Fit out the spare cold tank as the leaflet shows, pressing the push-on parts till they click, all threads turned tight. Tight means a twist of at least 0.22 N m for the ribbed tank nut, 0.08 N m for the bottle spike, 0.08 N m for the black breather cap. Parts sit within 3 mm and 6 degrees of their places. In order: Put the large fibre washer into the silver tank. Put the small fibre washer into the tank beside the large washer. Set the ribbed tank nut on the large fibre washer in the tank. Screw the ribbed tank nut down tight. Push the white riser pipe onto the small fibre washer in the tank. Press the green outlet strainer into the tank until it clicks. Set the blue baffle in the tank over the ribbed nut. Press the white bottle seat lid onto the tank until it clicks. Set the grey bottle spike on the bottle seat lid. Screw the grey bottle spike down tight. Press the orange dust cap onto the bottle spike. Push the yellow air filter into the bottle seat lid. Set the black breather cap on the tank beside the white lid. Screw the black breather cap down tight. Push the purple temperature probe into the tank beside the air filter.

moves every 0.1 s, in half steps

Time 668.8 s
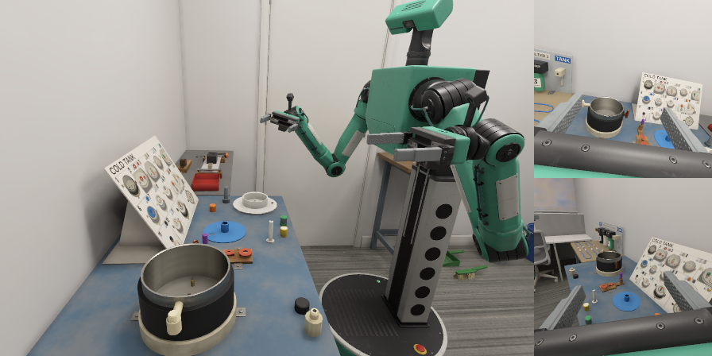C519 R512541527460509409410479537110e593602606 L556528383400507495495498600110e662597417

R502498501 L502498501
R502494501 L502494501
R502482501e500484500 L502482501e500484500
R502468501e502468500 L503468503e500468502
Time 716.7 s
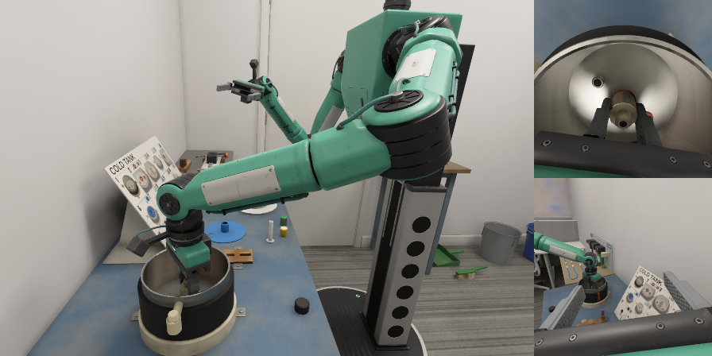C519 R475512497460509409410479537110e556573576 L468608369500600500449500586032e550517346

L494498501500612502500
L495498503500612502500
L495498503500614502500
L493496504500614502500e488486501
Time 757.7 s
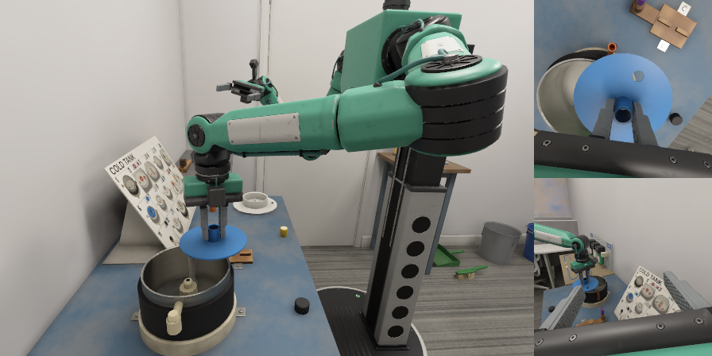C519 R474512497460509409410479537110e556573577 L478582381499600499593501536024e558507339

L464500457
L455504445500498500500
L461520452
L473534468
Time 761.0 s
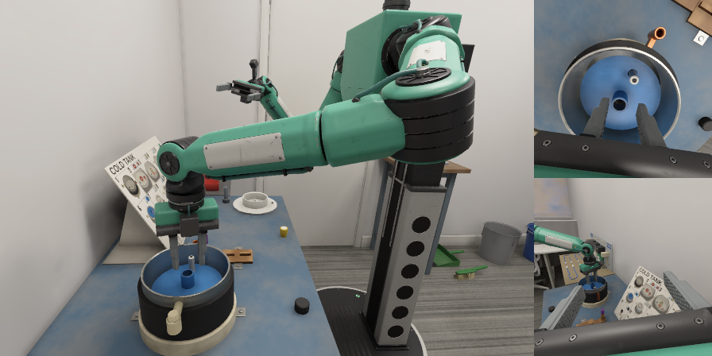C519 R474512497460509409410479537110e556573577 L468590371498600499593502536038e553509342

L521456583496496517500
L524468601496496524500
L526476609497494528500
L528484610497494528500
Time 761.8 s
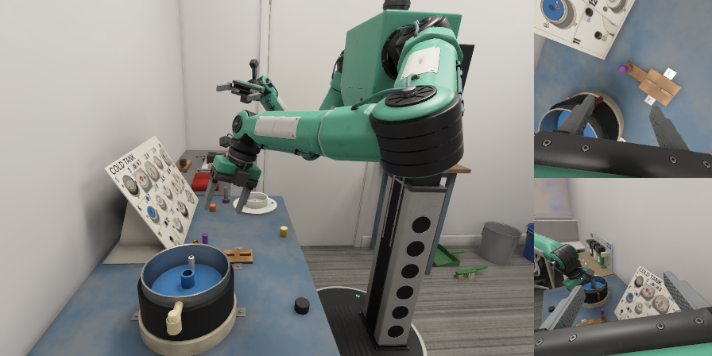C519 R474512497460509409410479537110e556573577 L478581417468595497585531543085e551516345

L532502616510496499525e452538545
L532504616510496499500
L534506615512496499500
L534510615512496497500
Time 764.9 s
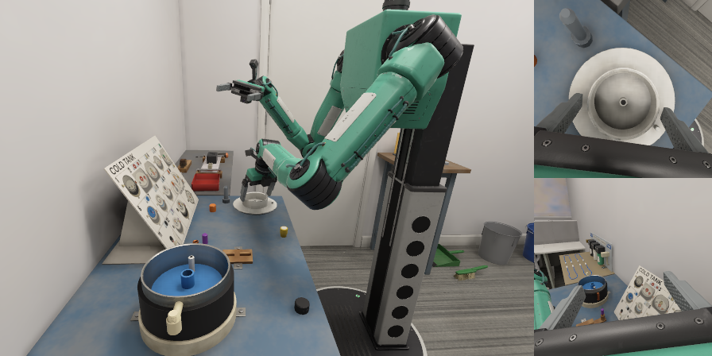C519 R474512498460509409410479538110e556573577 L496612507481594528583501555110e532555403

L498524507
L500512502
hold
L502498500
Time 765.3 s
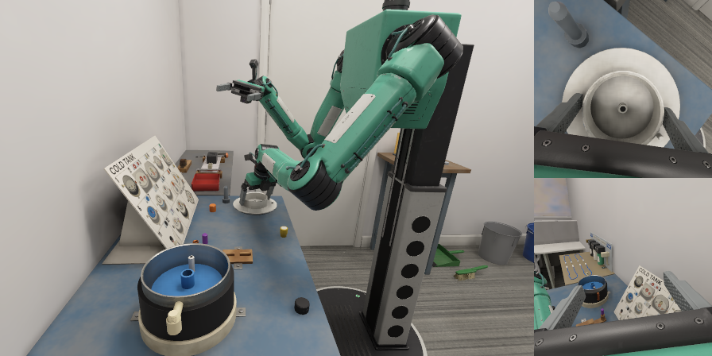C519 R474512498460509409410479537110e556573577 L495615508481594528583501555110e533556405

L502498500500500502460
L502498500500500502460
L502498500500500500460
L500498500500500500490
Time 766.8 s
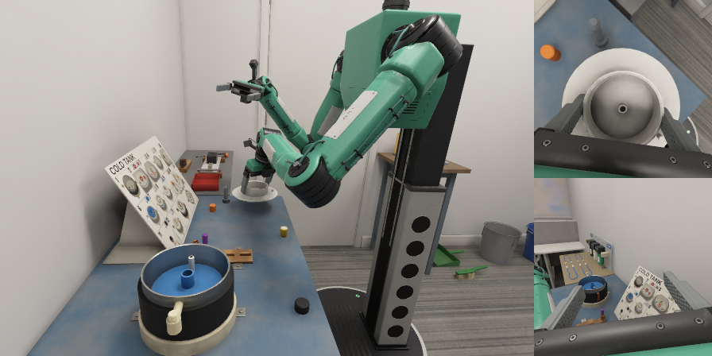C519 R474512498460508409410479537110e556573577 L495598502477594524576502565098e531553401

L498418412496460499500
L497428400498458499500
L498438393500456498500
L497446389501456498500
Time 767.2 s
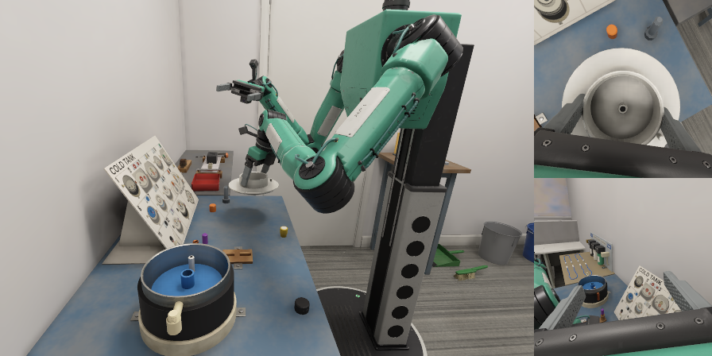C519 R474512498460508409410479537110e556573577 L494584480473595515552501585098e534549387

L498452387502456500500
L498458385504456499500
L499462383503456497500
L498466381501456498500
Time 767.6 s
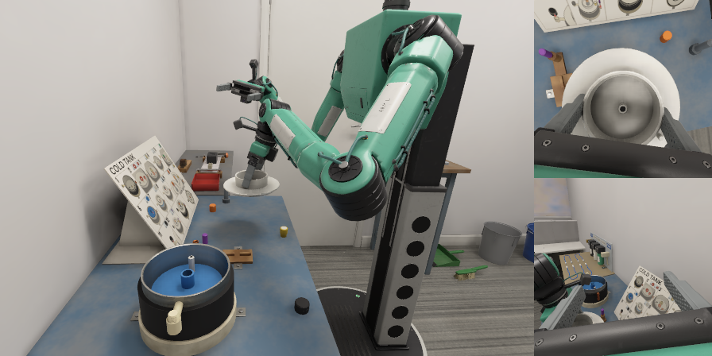C519 R474512498460509409410479537110e556573577 L493576458470595509526499597098e543544370

L499470383502456500500
L499474383504456499500
L498476381502456500500
L498480381500456500500
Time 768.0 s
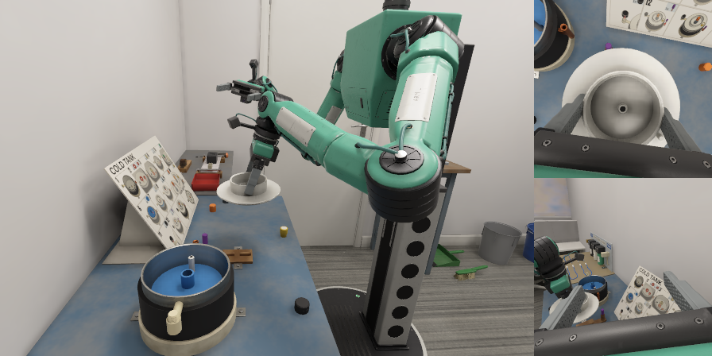C519 R474512497460509409410479537110e556573577 L492570429469595500488496599098e556536354

L498484381500458498500e553446441
L498488379498456499500e550444446
L500492378494456501500
L500498380493458504500
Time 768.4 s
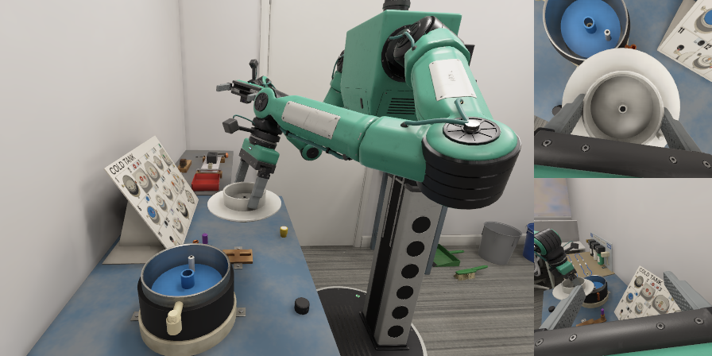C519 R474512497460509409410479537110e556573577 L492568402471595488457498590098e569524342

L501506382493464504500
L501520390495476503500
L499530405496486501500
L500536436496494501500
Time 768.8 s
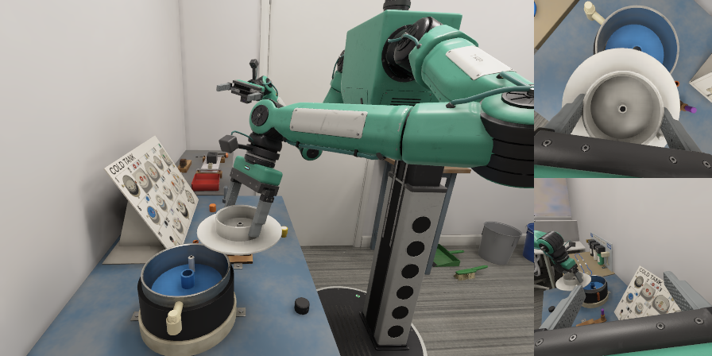C519 R474512497460509409410479537110e556573577 L491574379473594480442500582098e579514335

L500534469
L502520493
hold
hold
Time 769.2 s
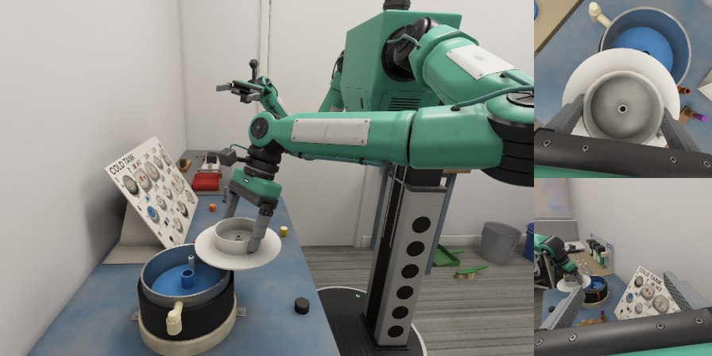C519 R474512497460509409410479537110e556573577 L491578377472594480443501582098e581513335

hold
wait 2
L501496504
L501496506
hold
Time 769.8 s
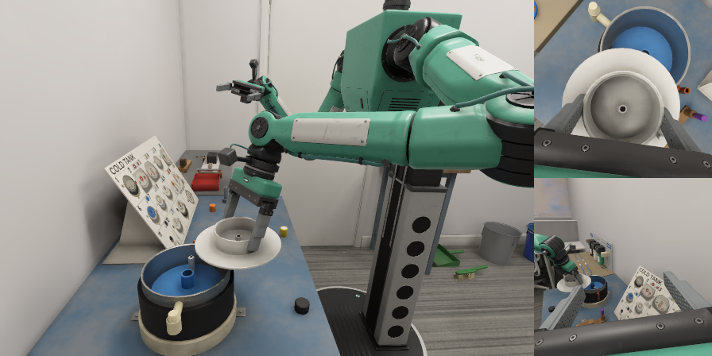C519 R474512497460509409410479537110e556573577 L491578377472594480443501582098e581514335

hold
hold
L489498499
L473498492
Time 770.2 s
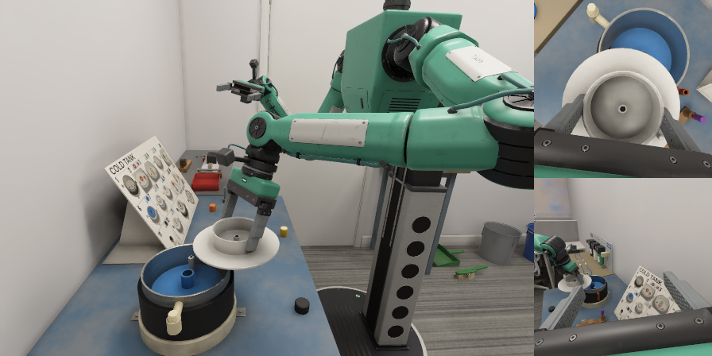C519 R474512497460509409410479537110e556573577 L489578377472594480443501582098e580514335

L455498487
L439498480
L429500479500502500500
L427502479
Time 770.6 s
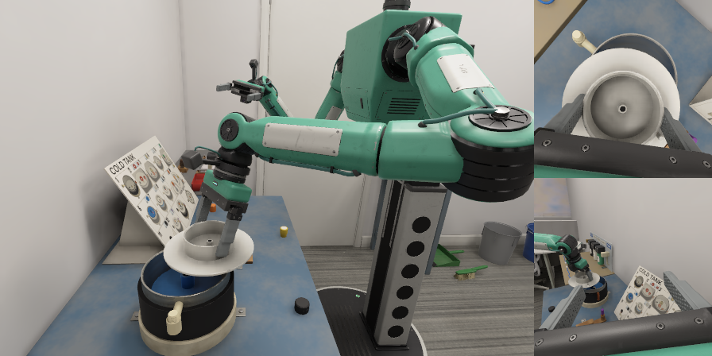C519 R474512497460509409410479537110e556573577 L475578372473594480443501582098e573520339

L438510483
L455520487
L478524493
L496524499
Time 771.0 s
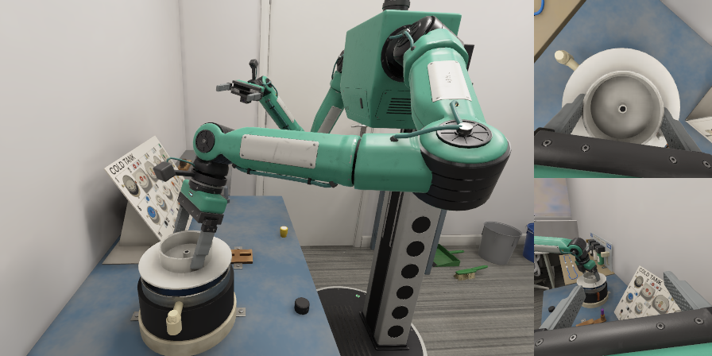C519 R474512497460509409410479537110e556573577 L466583369472594480443501582098e567525343

L502520501
L502516501
hold
L503502503
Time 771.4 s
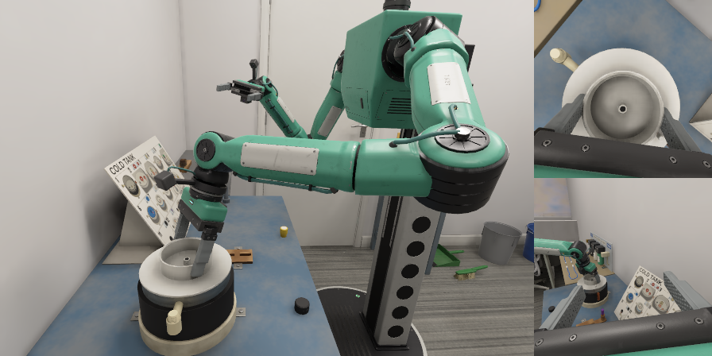C519 R474512497460509409410479537110e556573577 L466587369472594479443501582098e567527344

hold
hold
L503508505
L503518505
L503528505
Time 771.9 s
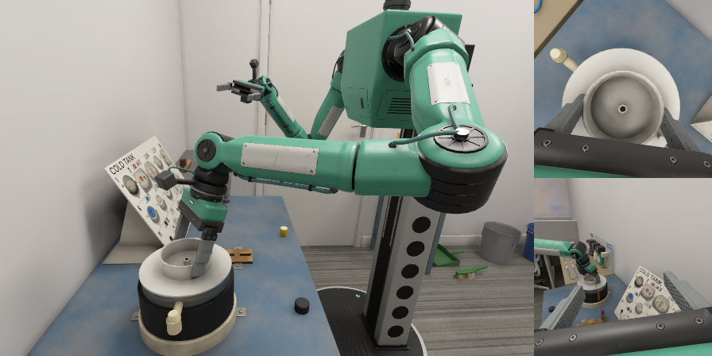C519 R475512497460509409410478537110e556573577 L466587369472593479443501582098e567527344

L503536505
L503536505
hold
L503536505504500499500
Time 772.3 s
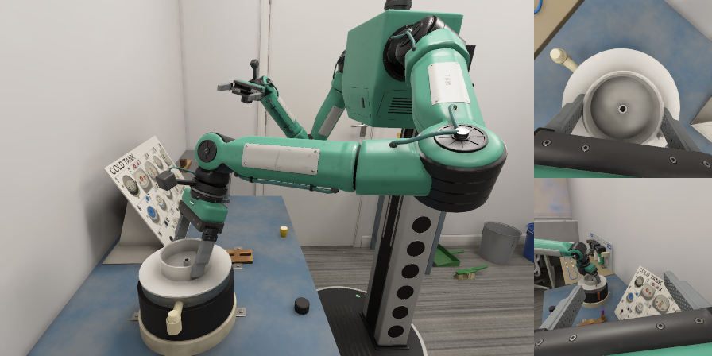C519 R475512498460508409410478537110e556573576 L466587368471593478443502582098e566527344

hold
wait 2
L503526505
L503514505
L503504505
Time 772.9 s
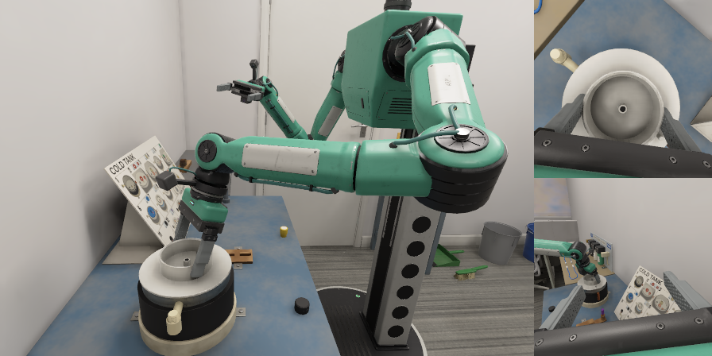C519 R474512498460509409410479537110e555573576 L466587368471593478443502582098e567527344

L503494505
L503492505
hold
hold
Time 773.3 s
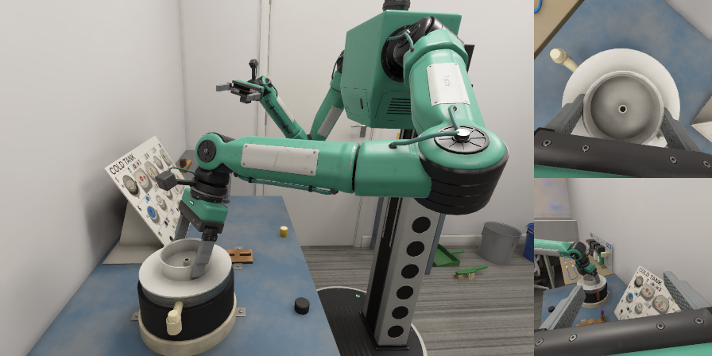C519 R474512497460509409410479537110e555573577 L466587368471593479443502582098e567527344

hold
hold
L501494506504500499512
L501496506
hold
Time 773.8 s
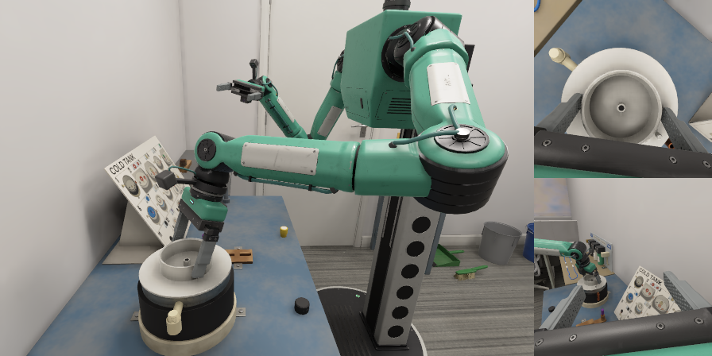C519 R474512497460509409410479537110e556573577 L466587369471594480443501582110e567527344

hold
hold
hold
hold
hold
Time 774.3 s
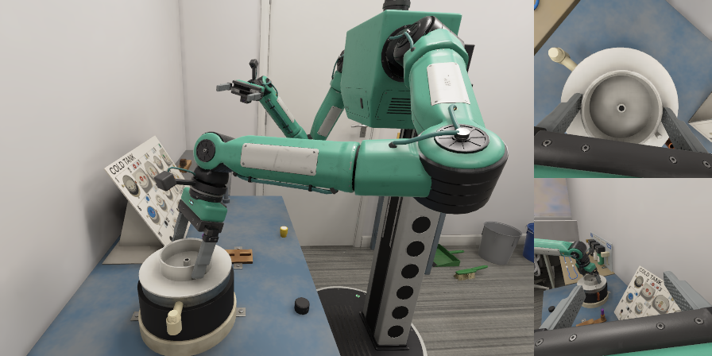C519 R474512497460509409410479537110e556573577 L466587369472594480443500582110e567527344

R503498522 L502476501
R505498544 L503454503
R508500570 L503442518
R511500592e528492553 L502446541500502500500
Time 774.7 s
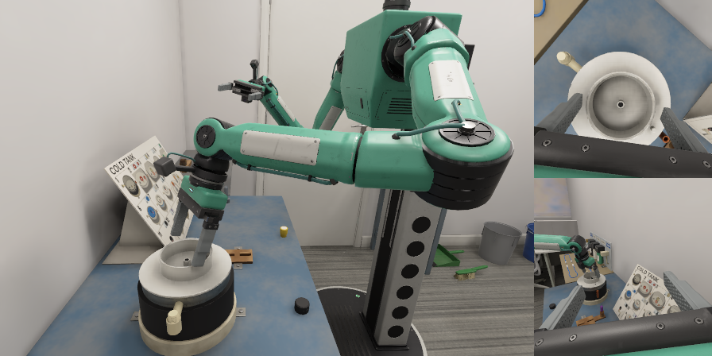C519 R475512506460509409410479537110e558572583 L466579370472594480443500582110e566524343

R511498607e533490556 L500452574502506500500
R509500609e533488556 L501462603505510497500
R508500603e531488550 L499472618508512498500
R507498593e527488541 L498482622509514502500
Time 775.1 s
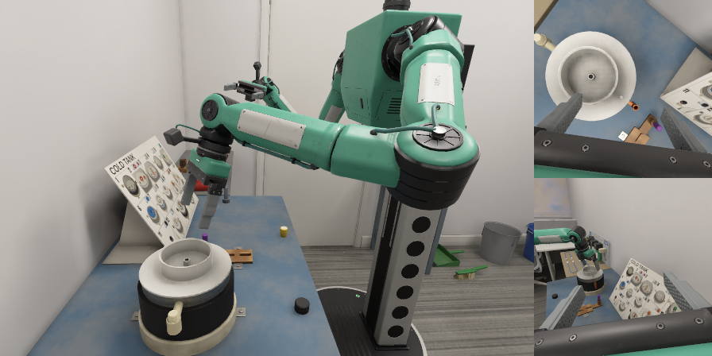C519 R477512528460509409410479537110e566570595 L466571390472595485449498586110e559528347

R508500570 L499488624510516506500
R506500546 L499492624512516507460
R504498524 L499494624512514505460
L499498624509514504460
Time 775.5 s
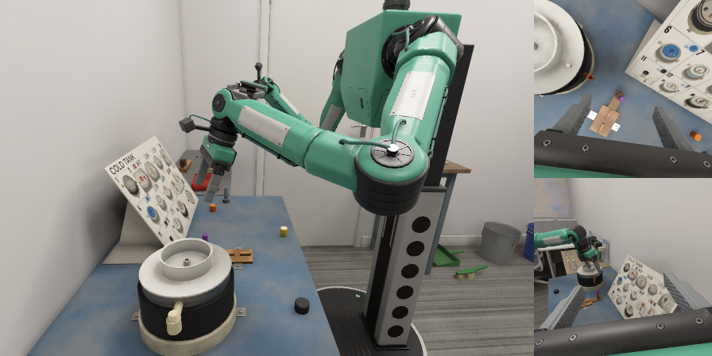C519 R478512539460509409410478537110e569568600 L465569417467594496459489590075e550535357

R502500500 L499502626507516502460
L501502624504516501500
L501504624504514501500
L501508624504514501500
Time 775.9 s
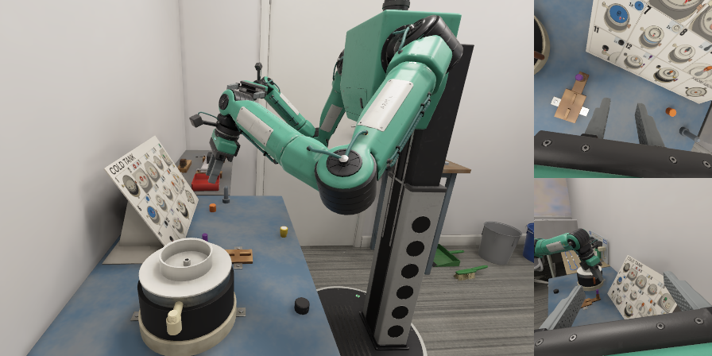C519 R478512539460509409410479537110e569568600 L465570441466594503468485594035e539542372

L500512622504514499500
L502514621503514497500
L503516619500514494500
L505520618497514488500
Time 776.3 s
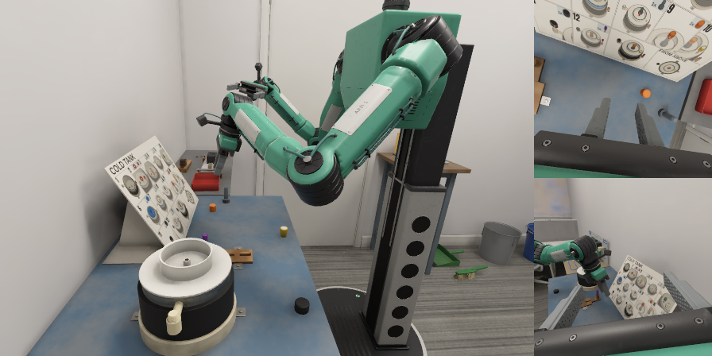C519 R478512539460509409410479537110e569568600 L464573471469595509479484597035e528547391

L507524618493514479500
L509528615491514473500e436470605
L508536612489514472500e441462608
L506542606489510472500
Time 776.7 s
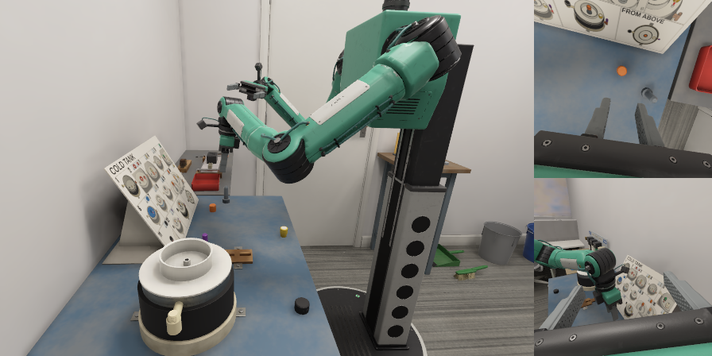C519 R478512540460509409410479537110e569568600 L465579494485599505486493599035e516542415

L508552595492506477500
L506560579495504487500
L506556548499502494500
L503544520
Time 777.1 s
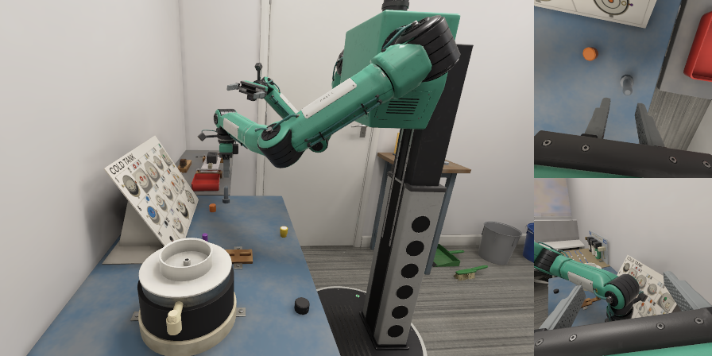C519 R478512540460509409410479537110e569568600 L466592514500600499491501600035e514541435

L501526504
hold
hold
hold
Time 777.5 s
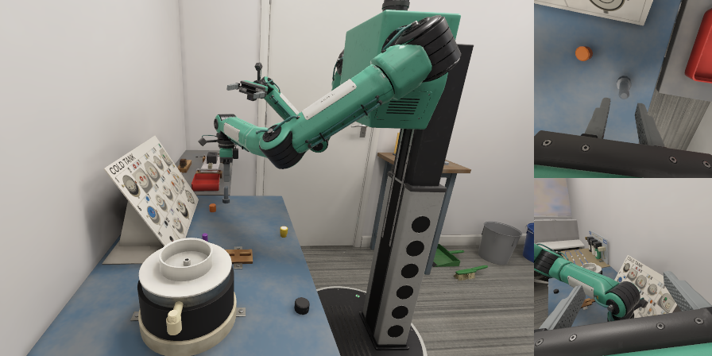C519 R478512539460509409410478537110e569568600 L466597515500600500490500600035e515542437

hold
L501498496
R503496495 L502498493
R505496495 L502498493
